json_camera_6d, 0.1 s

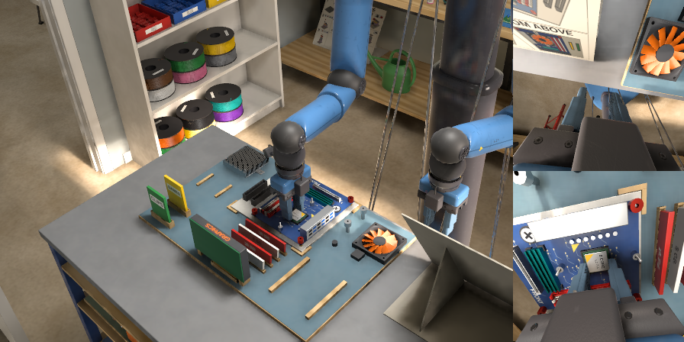R 90 96 1530, 8 77 63, -71 49 -51, 32. L 413 120 1396, 9 77 63, -71 -40 58, 38. Base. Camera 1088, -9 -77 -63
{"right": {"position": [0.090, 0.096, 1.530], "rotation": [0.699, 0.404, -0.590, -0.710, 0.489, -0.507], "gripper": 0.032}, "left": {"position": [0.413, 0.120, 1.396], "rotation": [-0.701, 0.498, -0.511, -0.708, -0.397, 0.584], "gripper": 0.038}, "base": [0.000, 0.000, 0.000]}

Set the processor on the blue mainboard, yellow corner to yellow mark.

{"right": {"position": [0.090, 0.097, 1.530], "rotation": [0.699, 0.403, -0.590, -0.710, 0.489, -0.507], "gripper": 0.047}, "left": {"position": [0.413, 0.120, 1.396], "rotation": [-0.701, 0.498, -0.511, -0.708, -0.397, 0.584], "gripper": 0.038}, "base": [0.000, 0.000, 0.000]}
